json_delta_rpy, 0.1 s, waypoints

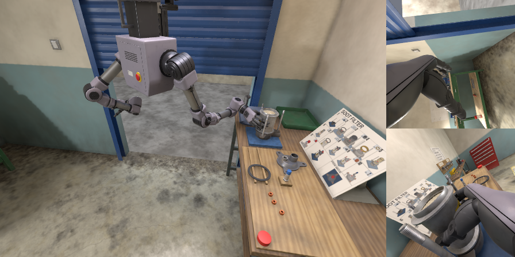R 502 -482 990, 51 -80 -31, -84 -55 3, 96, tips 16 -11 123, 26 102 125, 5 100 127, -15 98 123, -38 94 107. L -87 463 889, -83 26 -49, -21 -96 -16, 96, tips 15 12 123, 26 -105 124, 5 -106 125, -16 -106 122, -40 -102 103. Base. Camera -494 -860 1543, 58 60 -54, 72 -69 1

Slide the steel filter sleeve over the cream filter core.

{"right": {"position": {"x": -14.8, "y": 27.9, "z": 0.0}, "rotation": {"roll": 0.7, "pitch": 0.3, "yaw": 0.0}, "grip": 0.99, "thumb": {"thumb_x": -0.6, "thumb_y": 0.3, "thumb_z": 0.1}, "index": {"index_x": 0.1, "index_y": -2.8, "index_z": 0.7}, "middle": {"middle_x": 0.0, "middle_y": -0.1, "middle_z": 0.0}, "ring": {"ring_x": 0.2, "ring_y": -1.1, "ring_z": -0.3}, "little": {"little_x": 0.0, "little_y": 2.0, "little_z": -1.0}}, "left": {"position": {"x": 0.4, "y": 0.2, "z": -0.1}, "thumb": {"thumb_x": -0.1, "thumb_y": 0.0, "thumb_z": 0.0}}, "base": {"forward": -0.1, "left": -0.1, "turn_left": 0.0}}
